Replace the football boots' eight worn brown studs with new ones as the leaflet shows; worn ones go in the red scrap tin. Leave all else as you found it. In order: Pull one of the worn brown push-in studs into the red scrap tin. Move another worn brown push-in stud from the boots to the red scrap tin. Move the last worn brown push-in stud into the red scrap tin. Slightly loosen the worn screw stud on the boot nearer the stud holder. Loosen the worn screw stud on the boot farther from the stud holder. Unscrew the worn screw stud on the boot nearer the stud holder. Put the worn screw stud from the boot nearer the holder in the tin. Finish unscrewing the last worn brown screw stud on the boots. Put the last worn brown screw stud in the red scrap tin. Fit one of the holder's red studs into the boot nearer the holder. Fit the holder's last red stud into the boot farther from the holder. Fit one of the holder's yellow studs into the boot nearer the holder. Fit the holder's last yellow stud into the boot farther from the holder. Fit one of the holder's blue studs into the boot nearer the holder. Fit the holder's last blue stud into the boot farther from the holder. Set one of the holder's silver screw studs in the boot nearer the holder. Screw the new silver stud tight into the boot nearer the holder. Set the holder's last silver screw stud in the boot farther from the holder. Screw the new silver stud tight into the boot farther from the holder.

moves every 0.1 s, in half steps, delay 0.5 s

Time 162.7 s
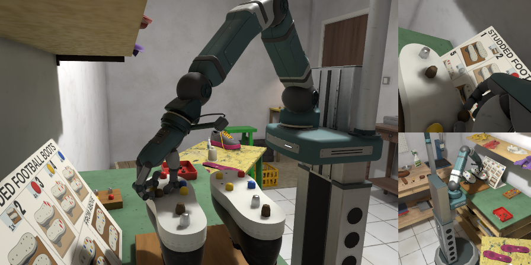C511 R478561385500600500431500428011t518528607i518565608m506543574e544456460

Rt503522486i505479485m500500497
Rt503524486i505477485m500500497
R500496500m500500497
R500492500t503523485i505476484m500500497
R500488500m500500497
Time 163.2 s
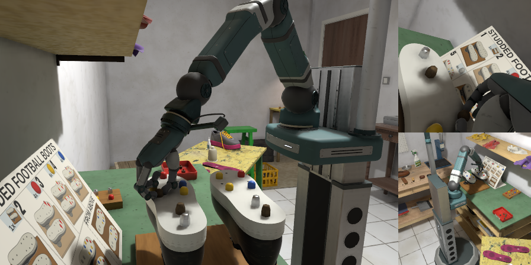C511 R478561385500600500431500428004t518533606i518560607m506543574e544456460

R500484500
R500474500i505476482m500500497
R500470506
R501474532500504500500
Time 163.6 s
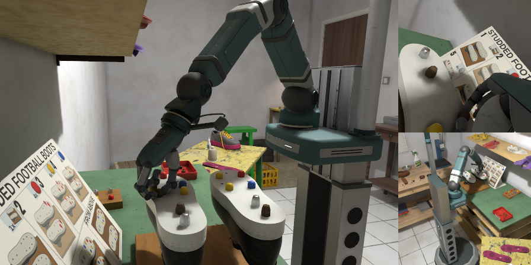C511 R478560385500600500431500428004t518534606i518560608m506543569e545456460

R501480563500508500500m500501498
R501484590500512500500
R498488606500516500500
R496496612501518498500
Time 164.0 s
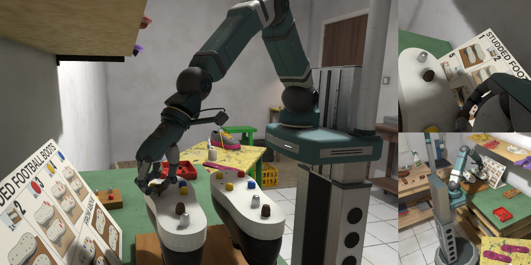C511 R478557385500600500431500428003t518534607i518560609m506543566e546454461

R496502614501518498500
R496506614502518501500
R495510616502518501500
R495516616502520501500
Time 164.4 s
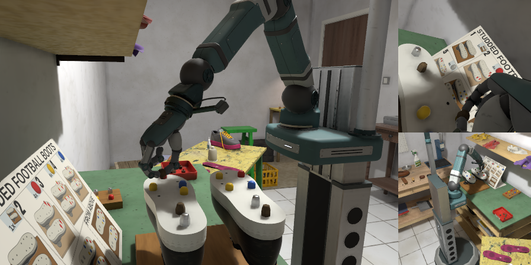C511 R478552396500600500427500431004t518534607i518560609m506544564e549448468

R496522614500522500500
R496526614501522498500
R498528613503522499500
R500532613502522501500
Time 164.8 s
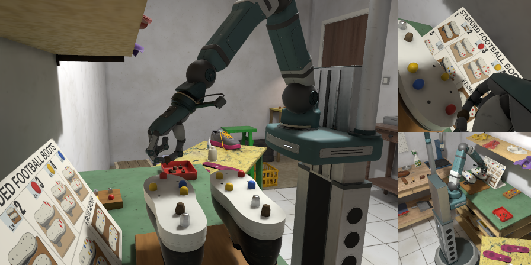C511 R479552419500600499419500441004t518534607i518560609m506544563e553442479

R500534613500524500500
R503538612500526500500
R505542611502526501500
R505544611502526501500
